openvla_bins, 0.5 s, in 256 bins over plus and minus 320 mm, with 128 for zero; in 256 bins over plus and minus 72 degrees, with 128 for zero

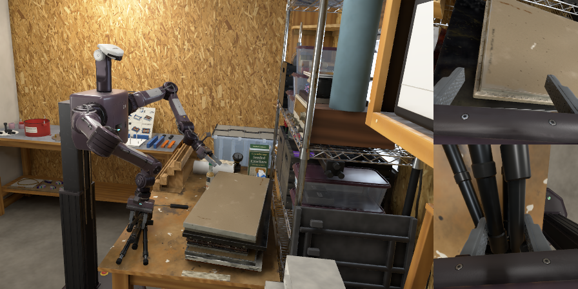R -351 353 1535, -21 96 17, -98 -20 -4, 45. L 1 105 1902, 72 67 -18, -24 0 -97, 110. Base. Camera 861, 6 -96 -27

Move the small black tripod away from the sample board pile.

128 123 128 128 128 128 81 128 128 128 128 128 128 255 128 128 128
